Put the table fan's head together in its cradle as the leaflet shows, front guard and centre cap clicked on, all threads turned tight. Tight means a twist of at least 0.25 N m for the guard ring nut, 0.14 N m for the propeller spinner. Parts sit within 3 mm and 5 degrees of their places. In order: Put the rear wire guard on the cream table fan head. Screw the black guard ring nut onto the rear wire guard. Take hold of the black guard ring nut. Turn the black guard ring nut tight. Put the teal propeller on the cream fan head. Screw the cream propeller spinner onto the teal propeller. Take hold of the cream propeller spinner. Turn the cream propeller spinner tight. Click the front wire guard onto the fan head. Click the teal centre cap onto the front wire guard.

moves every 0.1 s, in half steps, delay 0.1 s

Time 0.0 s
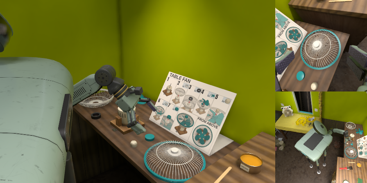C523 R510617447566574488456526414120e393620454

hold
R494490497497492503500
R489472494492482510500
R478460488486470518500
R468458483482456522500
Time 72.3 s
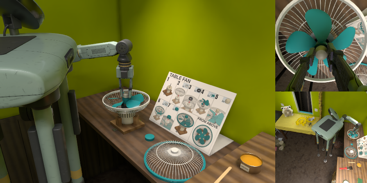C523 R483622529499600500598501482029e397579546

R499500499500622500500e499504501
R497500497499618501500e497498500
R497500497499618501500e496494498
R496500498499618501500e497498500
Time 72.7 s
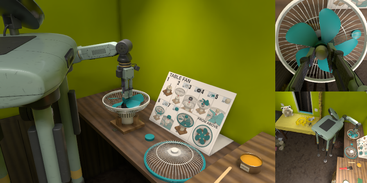C523 R484622529500600501549501413029e397580547

R496500498499618501500e499504501
R496500498499620501500e500500500
R494500500500622503500e500500500
R494500500500618503500e499494499
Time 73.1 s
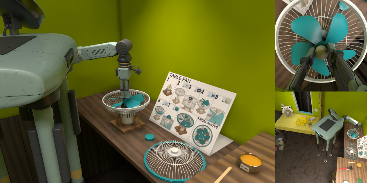C523 R484622529501600500464501407029e397580547

R496500501500620503500
R496500501500620503500e499496499
R496500501500620503500e499496499
R496500501501616501500e497490497
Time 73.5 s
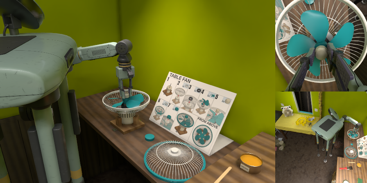C523 R484622529501600500405501470029e397580547

R497500503501618501500
R497500503501620501500e501496499
R497500503501618501500e499494499
R497500503501620501500e501496499
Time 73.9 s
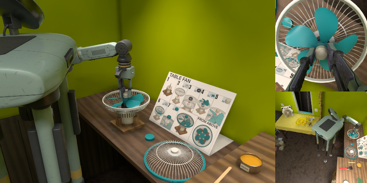C523 R483622529501600500415501553029e397581547

R498500504501614501500e501496499
R500500503501600501500
R500500503501576501500
R500498503501540501500
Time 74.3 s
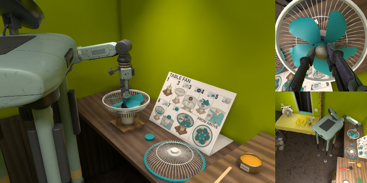C523 R483622529500600499482500598029e397581547

hold
R500498503501502499500
hold
hold
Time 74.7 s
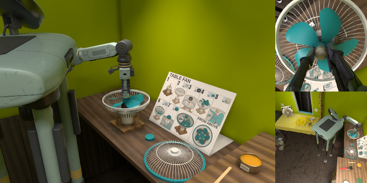C523 R483622529500600499500501600029e398583547

R500500500500500500500
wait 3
R500500503501498499512
R500498503503494500500
R500498503503476500500
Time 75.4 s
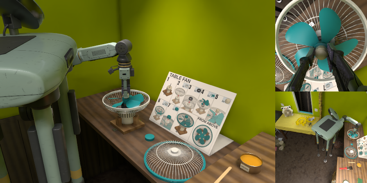C523 R483622529500600500500500600032e397583547

R500500500500452500500
R500500500500420500500
R500500500500396500500
R500500500500386500500
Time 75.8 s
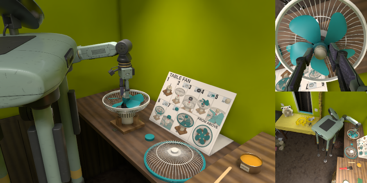C523 R483622529500600501457499590041e397579546

R500500500501380499500
R500498500501378499500e492468488
R500498500500378497500e495486494
R500500500499380499500e499504501
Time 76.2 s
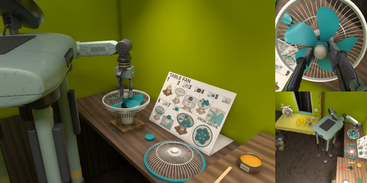C523 R483621529500600501403499524041e395572544

R500502500499382499500e500500500
R500500500500382500500e501502501
R500500500500382500500e499496499
R500500500501380499500e500502500
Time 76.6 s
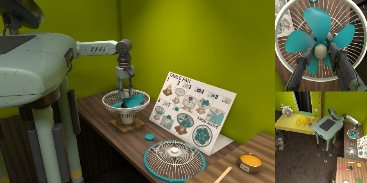C523 R483622529500600500420500440041e395571544

R500500500501380499500e499498499
R500500500500384500500e500506503
R500500500500380500500e499496499
R500500500500380500500e500500500
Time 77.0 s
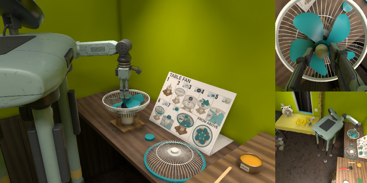C523 R483622529500600501495501400041e395572544

R500500500501378499500e497494497
R500500500501382499500e499504501
R500500500500380500500e499502501
R500500500499382499500e501504501
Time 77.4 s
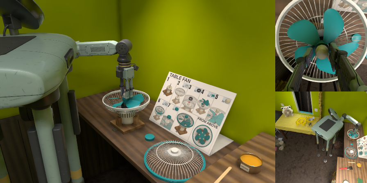C523 R483622529500600501574501433041e395571543

R500500500501380499500e497498500
R500500500501380499500e500500500
R500500500500380500500e503506503
R500500500499382499500e501504501
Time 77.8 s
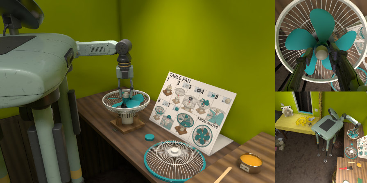C523 R483622529500600501599500515041e395571543

R500500500500384500500
R500500500500404500500
R500498500500428500500
R500500500500460500500
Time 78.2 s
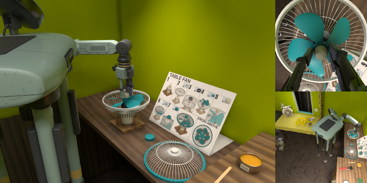C523 R483622529500600501560500580041e394568542

R500500500500486500500
hold
hold
R500500500499500499460
hold
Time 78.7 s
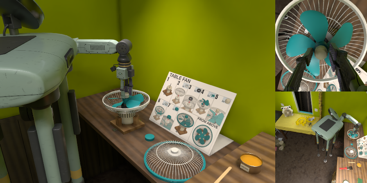C523 R483622529499600501550500587041e394565541

R500500500499502499500
R500500500500506500500e498508504
R500500500501522499500e501516507
R500500500501546499500
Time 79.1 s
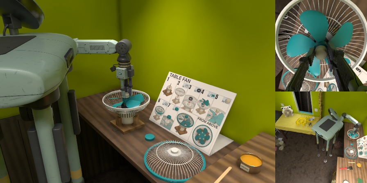C523 R483622529500600500551500586031e393566541

R500500500500578500500
R500500500500604500500
R500500500500616500500
R500500500500620500500e510546518
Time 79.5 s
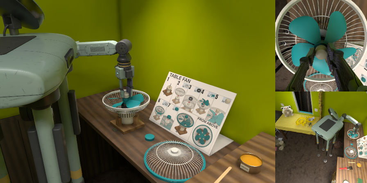C523 R483622529500600500588500548029e394572544

R500500500501622499500
R500500500501620499500e504522507
R500500500500622500500e500508503
R499500499500620500500e499496499
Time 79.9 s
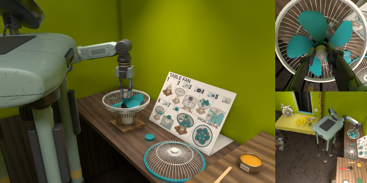C523 R483622529501600500593500463029e396580547

R499500499500620500500e497500500
R497500500500622500500e501506501
R497500500500622500500e500500500
R497500500501620501500e500498500
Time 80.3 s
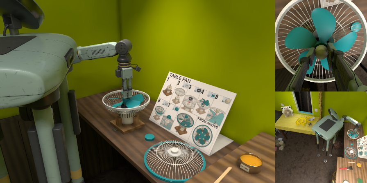C523 R483622529501600500530500405029e396580547

R497500500501620501500e499494499
R497500500501622501500
R497500500500622500500e497500500
R497500500500618500500
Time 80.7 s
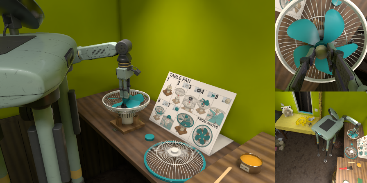C523 R484622529501600500444500417029e397581547

R497500500501622501500e496494498
R497500500501620501500e499496499
R497500500500618500500e494490497
R496500501500618500500e497498500
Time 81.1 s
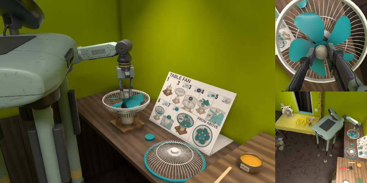C523 R484622529501600500400501490029e397581547

R496500501503618500500e497498500
R497500503503620500500e500500500
R497500503501618501500
R497500503501614501500e503510503
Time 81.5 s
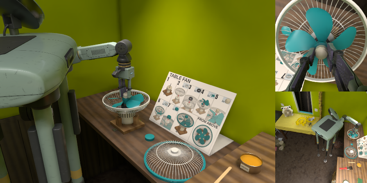C523 R483622529501600500429501571029e396580547

R497500503501598501500e497490497
R499500501501574501500
R499500501501542501500
hold
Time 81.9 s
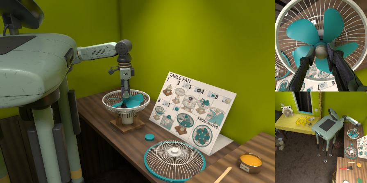C523 R483622529501600500493501600029e397582547

hold
hold
R497500503503498500512
R497500503503494500500
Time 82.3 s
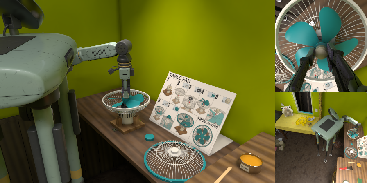C523 R483622529500600500500500600029e397582547

R498500504501476501500
R499500501500454500500
R500500500500422500500
R500500500500394500500
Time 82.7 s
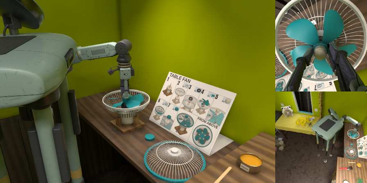C523 R483622529500600500476500597041e396580547

R500500500500382500500
R500500500500382500500
R500500500500380500500e493480493
R500500500501380499500e497486494
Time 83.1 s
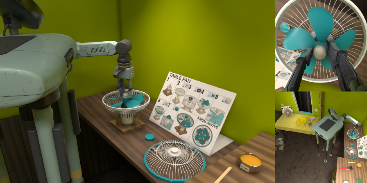C523 R483622529500600501410499544041e395572544

R500500500500382497500e499502501
R500498500499382499500e499504501
R500500500499380499500e501506501
R500500500500382500500e501498499
